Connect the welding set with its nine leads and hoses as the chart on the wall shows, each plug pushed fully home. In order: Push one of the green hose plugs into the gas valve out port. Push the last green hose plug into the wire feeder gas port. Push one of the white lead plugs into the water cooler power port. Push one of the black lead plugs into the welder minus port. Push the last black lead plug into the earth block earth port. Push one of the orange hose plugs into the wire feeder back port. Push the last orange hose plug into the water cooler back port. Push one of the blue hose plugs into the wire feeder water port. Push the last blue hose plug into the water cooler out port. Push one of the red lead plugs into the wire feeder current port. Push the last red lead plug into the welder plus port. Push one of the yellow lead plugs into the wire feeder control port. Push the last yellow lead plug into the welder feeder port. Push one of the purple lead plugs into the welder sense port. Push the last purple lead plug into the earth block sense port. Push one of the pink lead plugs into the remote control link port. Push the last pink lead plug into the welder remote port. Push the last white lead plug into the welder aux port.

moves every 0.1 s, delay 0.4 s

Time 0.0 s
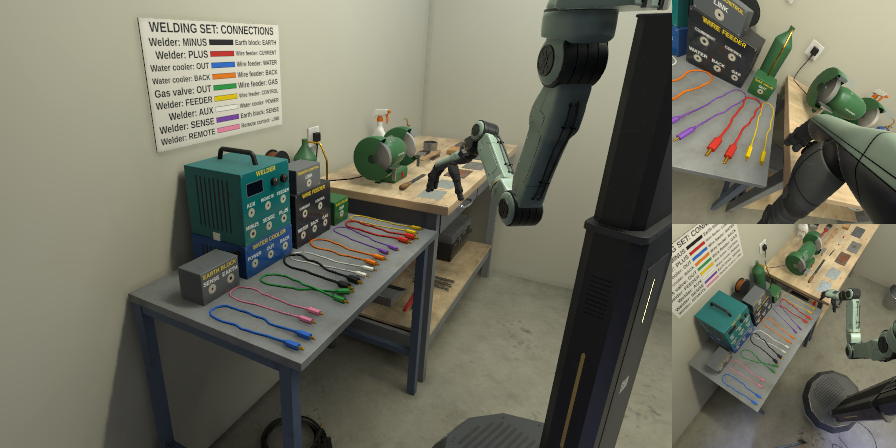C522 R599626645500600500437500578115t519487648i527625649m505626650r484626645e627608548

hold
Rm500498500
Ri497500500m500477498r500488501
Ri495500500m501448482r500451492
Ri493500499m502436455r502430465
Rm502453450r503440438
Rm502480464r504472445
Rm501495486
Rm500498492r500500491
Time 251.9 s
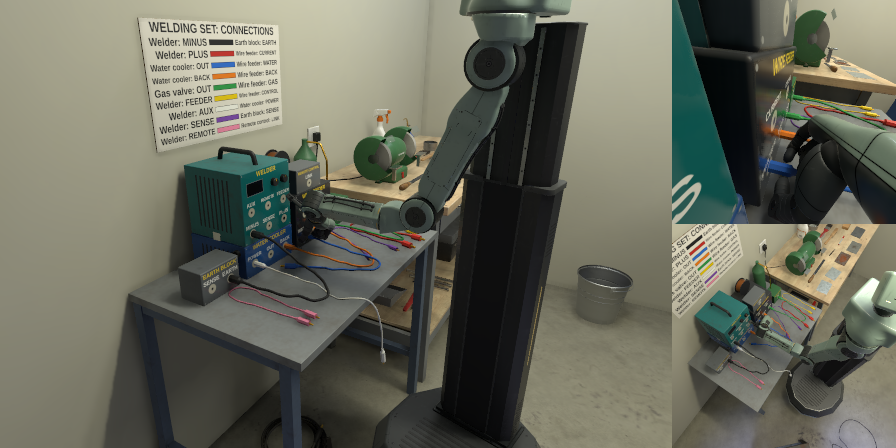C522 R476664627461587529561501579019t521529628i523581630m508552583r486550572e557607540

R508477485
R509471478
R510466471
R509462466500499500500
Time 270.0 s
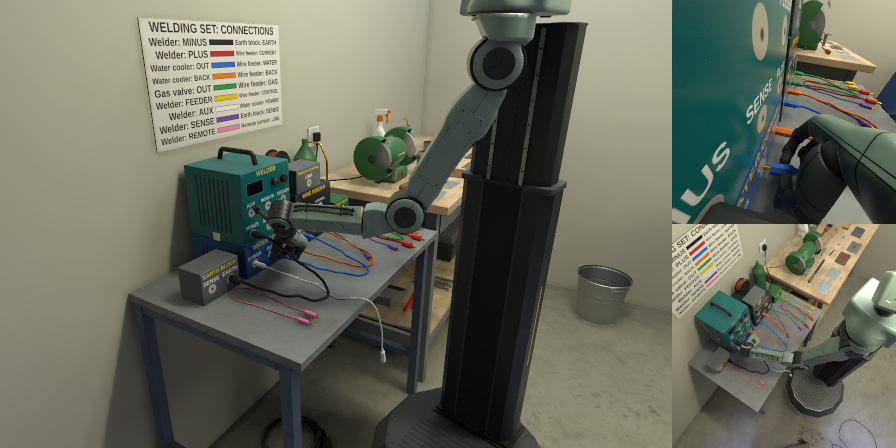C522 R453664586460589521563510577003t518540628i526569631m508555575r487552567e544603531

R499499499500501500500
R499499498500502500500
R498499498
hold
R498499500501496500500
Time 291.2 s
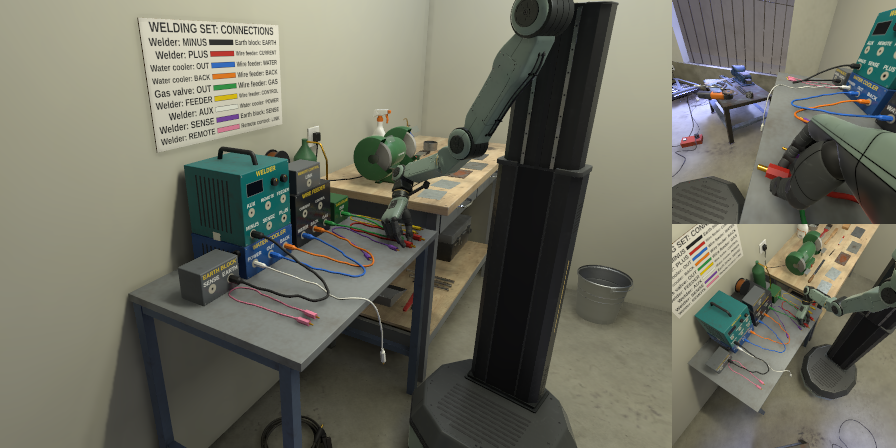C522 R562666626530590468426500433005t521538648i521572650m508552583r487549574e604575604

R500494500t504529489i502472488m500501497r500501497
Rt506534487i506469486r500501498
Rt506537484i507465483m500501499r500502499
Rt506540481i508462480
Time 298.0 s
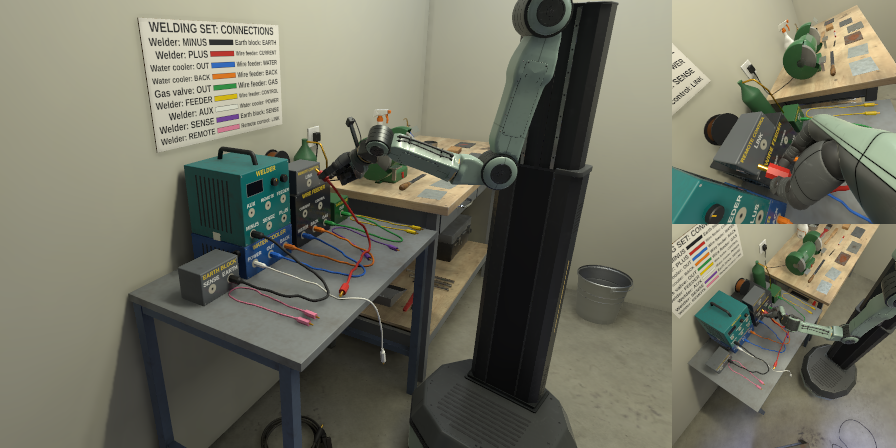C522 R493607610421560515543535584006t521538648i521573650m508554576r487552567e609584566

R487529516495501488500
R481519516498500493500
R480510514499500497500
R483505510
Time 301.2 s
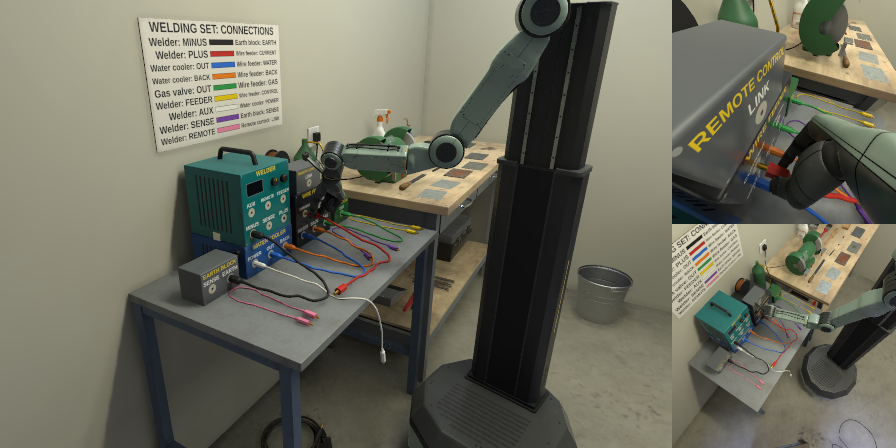C522 R483640627453588498551529581006t522538648i521573650m508554575r487552567e579572578

hold
hold
hold
hold
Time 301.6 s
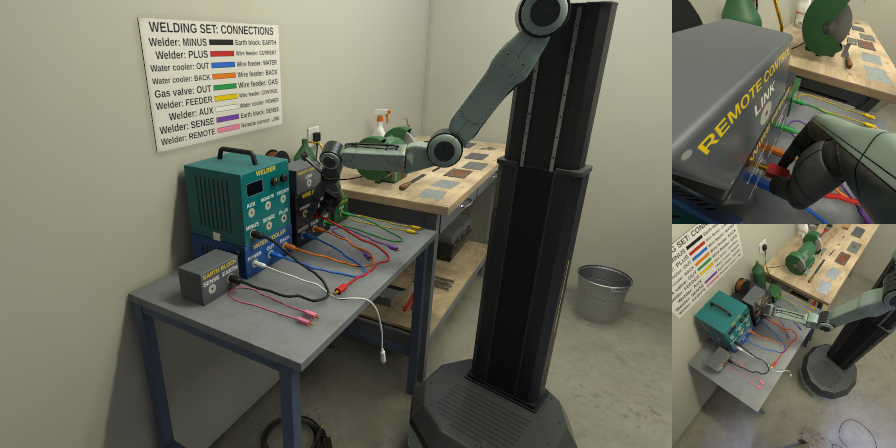C522 R481640628453588496550530581006t522538648i521573650m508554575r487552567e578571578

hold
R499500501500501500500
R497500501
R494500502
R491499504501500501500
R488498504
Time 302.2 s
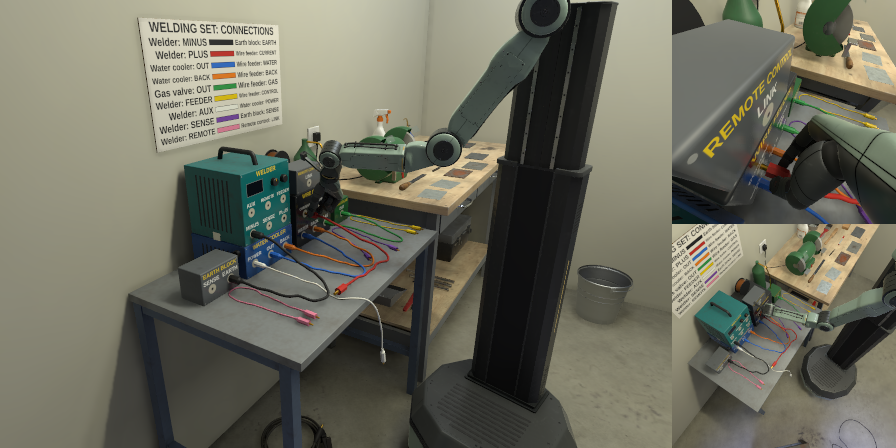C522 R481640628453588497550530581006t522538648i521573650m508554575r487552567e578571578

R489498503500500500500
R488497502
R488497501
R489498500
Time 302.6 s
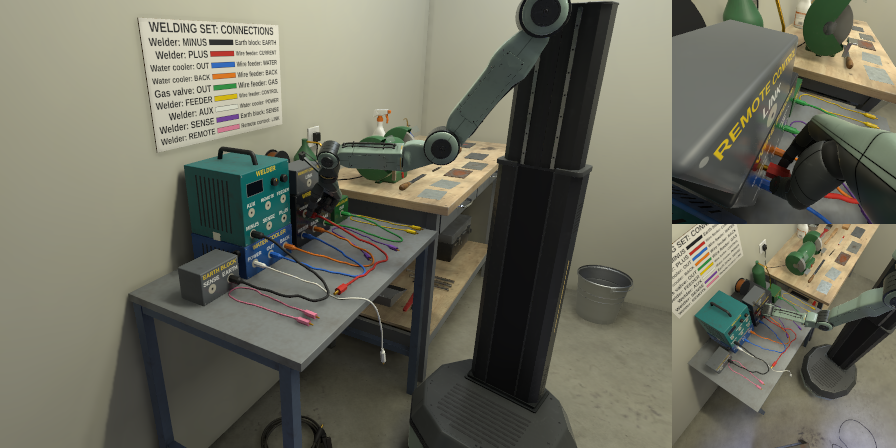C522 R479640629453588497551530581006t521538648i521573650m508554575r487552567e575570579

hold
R491498501t504539482i508460480
R492499503
R494499504
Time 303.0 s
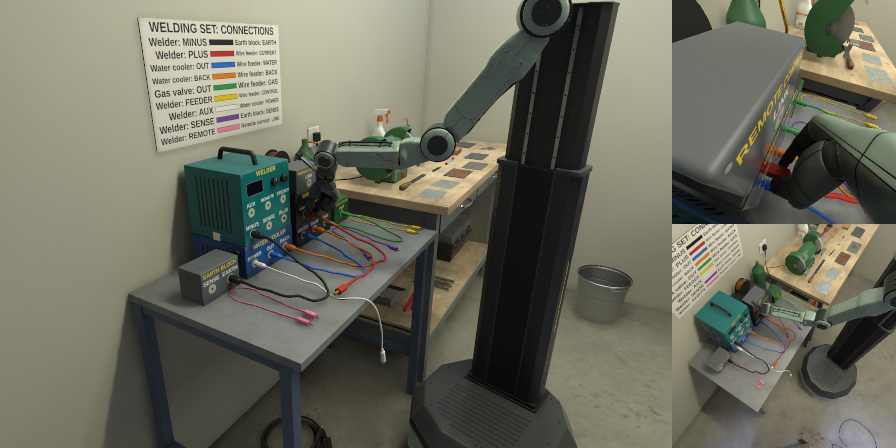C522 R478640629454589497552529580005t521539648i521574650m508554576r487552567e573568580

R495500504
R497500502
R500500500
hold
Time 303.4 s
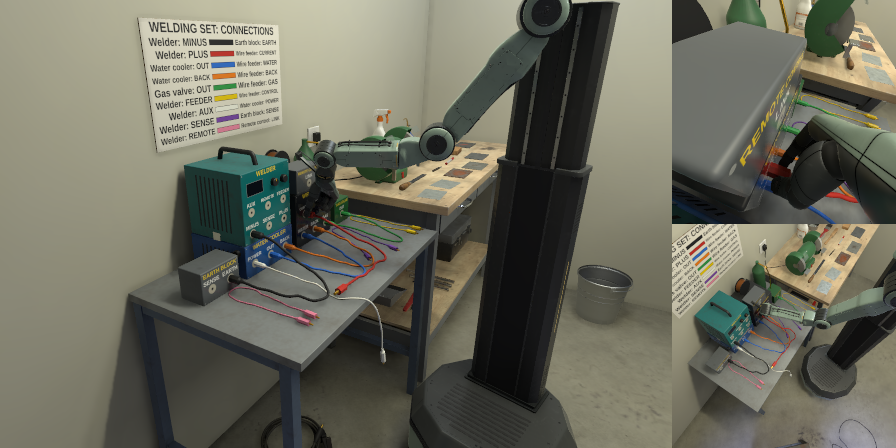C522 R478640629454589497552529580005t520539648i521574650m508554576r487552567e573568580

hold
hold
hold
hold
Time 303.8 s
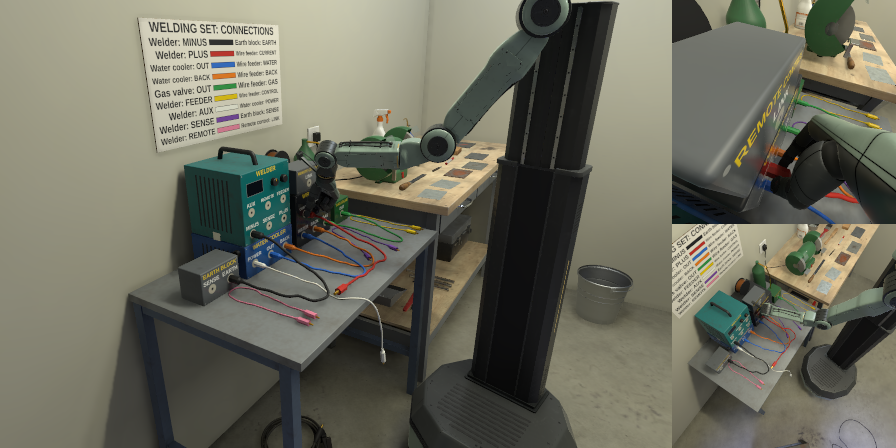C522 R478640629453588497551530581006t521539648i521574650m508554576r487552567e574569580

R500500500
R501500500
hold
R502500499
hold
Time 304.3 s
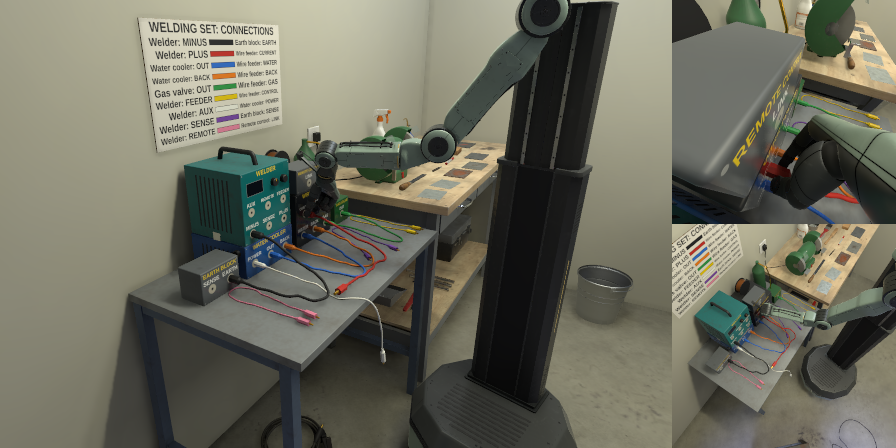C522 R478640629453588497551530581006t521539648i521574650m508554576r487552567e574569580

hold
hold
hold
hold
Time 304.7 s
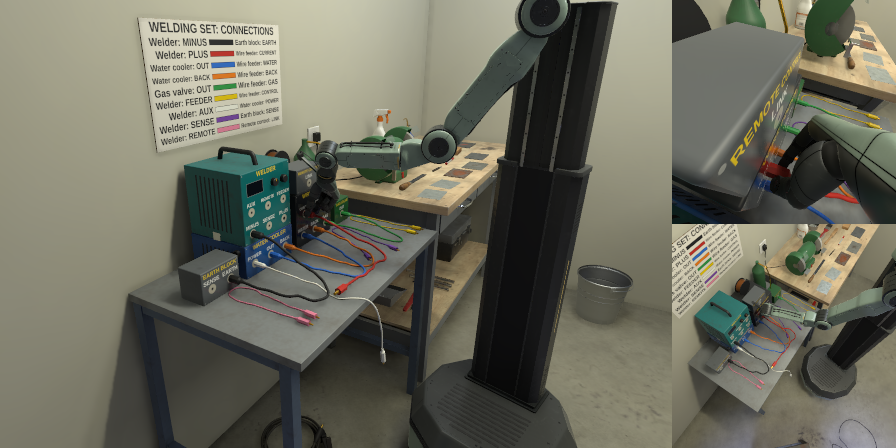C522 R478640629453588497551530581006t521539648i521573650m508554576r487552567e575569579

Rt501521493i503479493
Rt500499500i500499500
Ri500501500
hold
Rt500500499
Ri500501500
Rt500496500i500504500m500500501r500500501
Rt499492500i499508499m500500502r500498506
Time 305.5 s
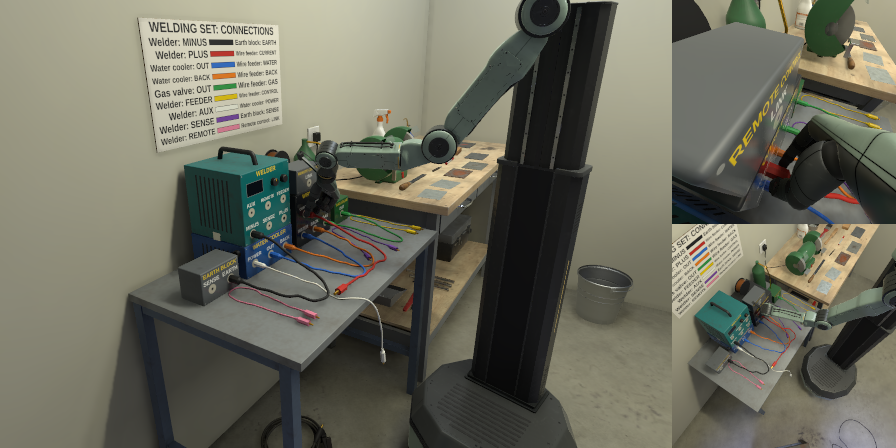C522 R479640629453588497551530581010t522536648i521576650m508554576r487552567e575569579

Rt498493501m500499508
Rt498497500i499503500r500499506
R501499500m500500507r500499506
R503496500m500500503r500499506
R506491498i500499500m500500503
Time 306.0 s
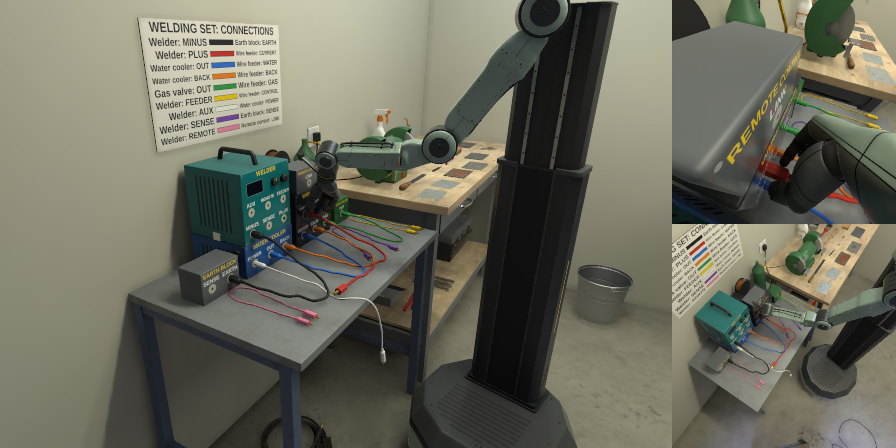C522 R479640629453588497551530581019t521530648i520583649m508553579r487550572e575570579

R509484496m499500503r500499502
R512475492
R513467488m500500503r500500501
R514461483m500500502
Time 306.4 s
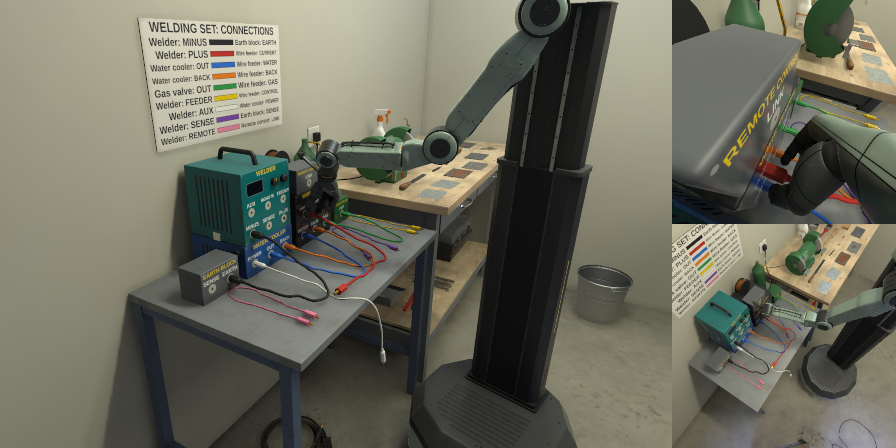C522 R480638629453588497551530581019t520530648i520583650m508553585r487549578e577571579

R514457479500499500500m500500502
R514461474501496500500
R516471469501493499500
R518486463502488499500
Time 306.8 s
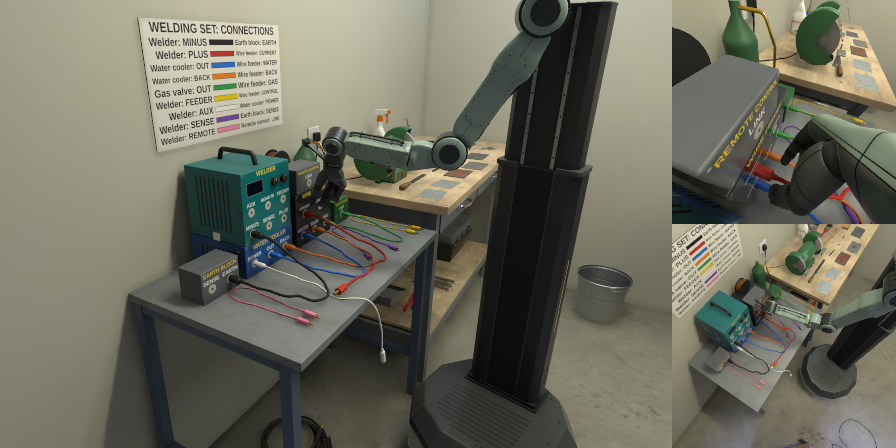C522 R486624624453588498551530581019t519530648i520583650m508552589r487548580e583575576

R520500456503483499500
R521511452504479499500
R520518451505476500500
R517521453505474501500
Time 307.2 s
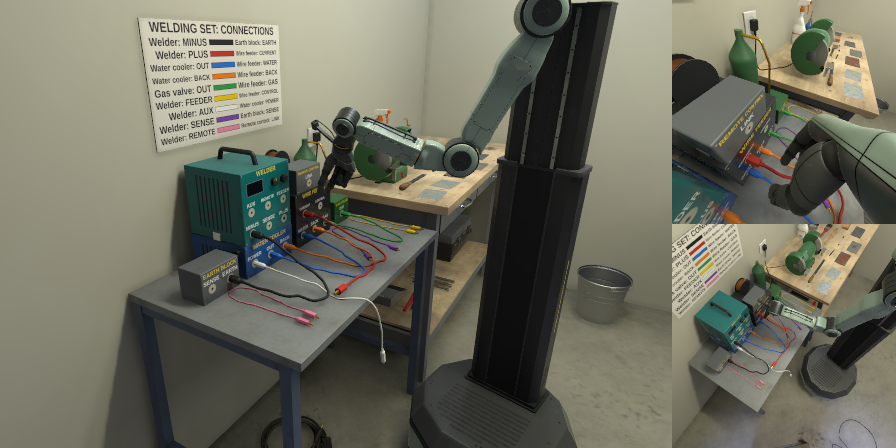C522 R493611610453588495542527586019t519530648i520583650m508552589r487549580e591579570

R513522456505473501500
R509522458505473501500
R507523460505472502500
R505523461504472503500
